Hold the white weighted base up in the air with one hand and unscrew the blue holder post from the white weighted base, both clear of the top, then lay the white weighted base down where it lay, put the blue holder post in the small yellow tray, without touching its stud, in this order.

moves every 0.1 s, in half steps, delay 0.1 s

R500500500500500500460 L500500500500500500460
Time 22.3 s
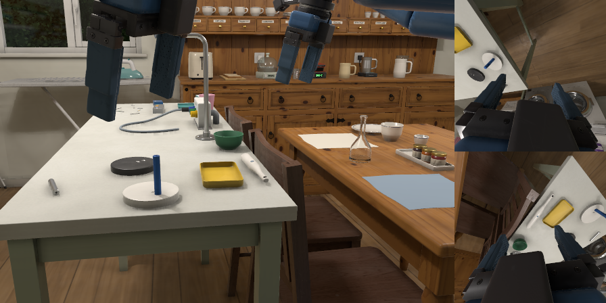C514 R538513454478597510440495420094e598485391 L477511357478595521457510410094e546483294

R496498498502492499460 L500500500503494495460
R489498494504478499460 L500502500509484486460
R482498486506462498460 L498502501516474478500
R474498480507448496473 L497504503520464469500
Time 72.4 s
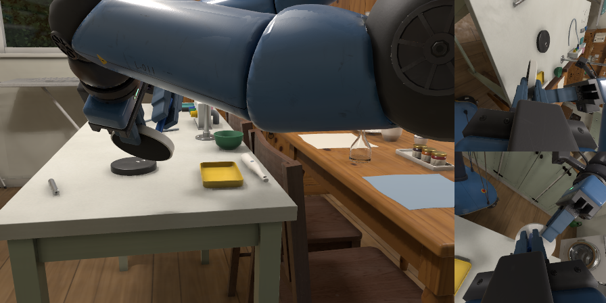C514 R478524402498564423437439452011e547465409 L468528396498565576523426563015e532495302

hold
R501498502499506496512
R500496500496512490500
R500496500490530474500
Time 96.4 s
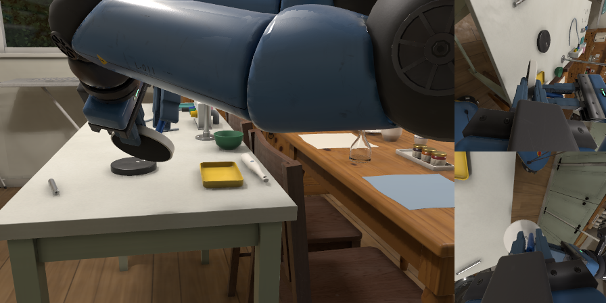C514 R478526403502581442539446425023e550474402 L468528396498565576523426563015e532495302

R502494496482566444500
R502494496487546461500
R502496499494522481500
hold
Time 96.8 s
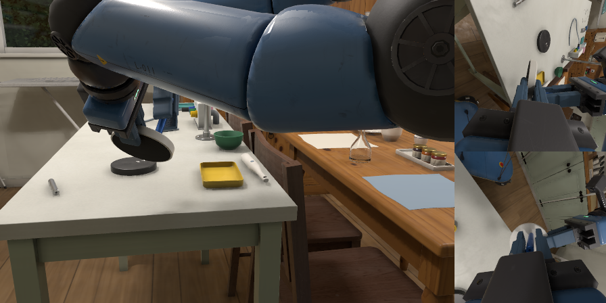C514 R479525403503572431483432428023e547467406 L468528396498565576523426563015e532495302

hold
hold
R502498499502496506477
R503498500505488512500
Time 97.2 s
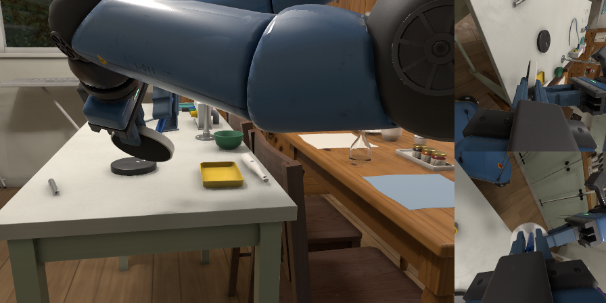C514 R478525403503572431482432429023e546466407 L468528396498565576523426563015e532495302

R503500500510470526500
R503500500514450543500
R503502500519434558500
R501502502523424565500
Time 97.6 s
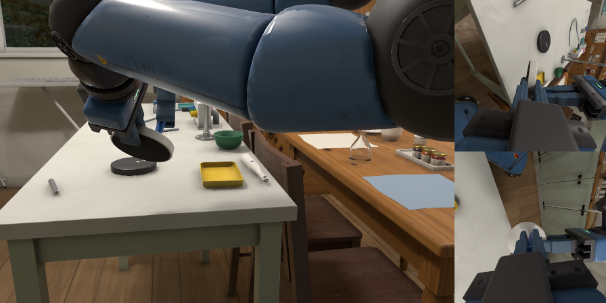C514 R479525403502579439520439423011e548470404 L468528396498565576523426564015e532495302

R498502501524418570500
R498500501525418571500
R497500503526418573500
R496500501525416571500
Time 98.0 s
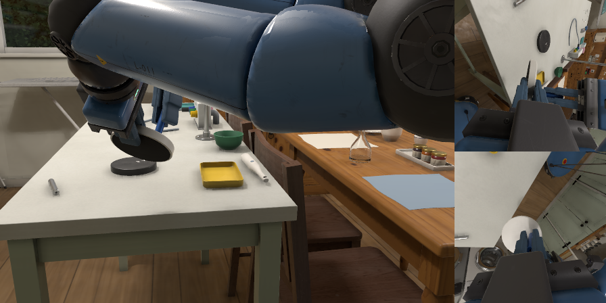C514 R478526404490588453584482449011e555480399 L468528396498565576523426563015e532495302

R497500500525418571500
R496498498525418571500
R496496498525418571500
R497496497525416571500
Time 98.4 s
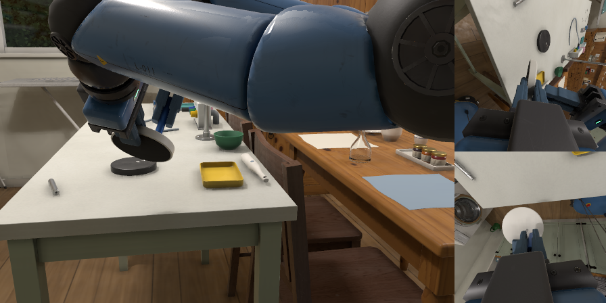C514 R477526404470585458592538510011e564489395 L468528396498565576523426563015e532495302

R497496497526416573500
R499496496526418573500
R499494496525420571500
R500496494525420568500
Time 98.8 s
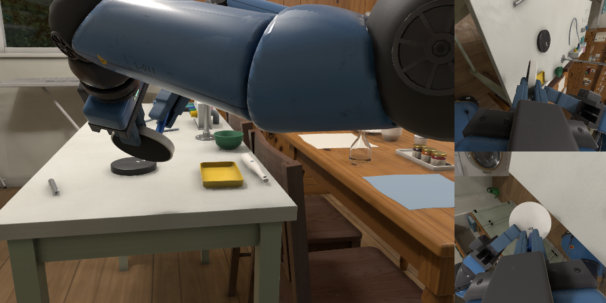C514 R476525404456575451545566560011e571494395 L468528396498565576523426563015e532495302

R502496493525422568500
R503496495525422568500
R503494495525422568500
R505496496525422568500
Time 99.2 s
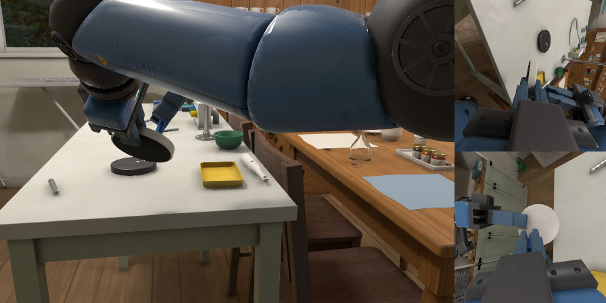C514 R476524403455560433459552575011e571492399 L468528396498565576523426564015e532495302

R506496495524422570500
R507498496524422570500
R507498496525422568500
R507498496525422568500
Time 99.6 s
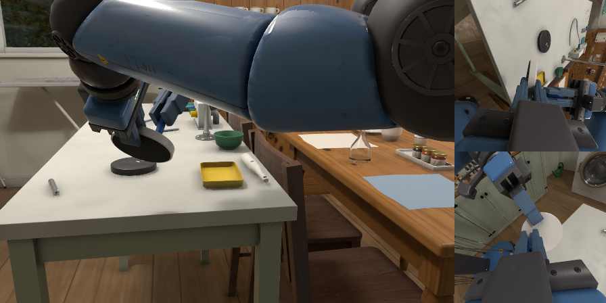C514 R477524402470553421408505538011e562484405 L468528396498565576523427564015e532495302

R507498499525422568500
R508498501524422570500
R507498502523426565500
R505496503520436557500
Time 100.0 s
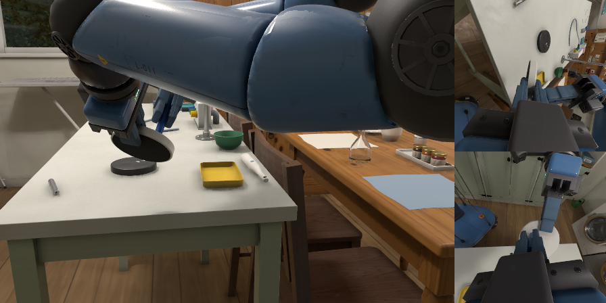C514 R478524402490558419414454478011e551471409 L468528396498565576523426564015e532495302

R505496503514454541500
R504496502507478520500
hold
hold
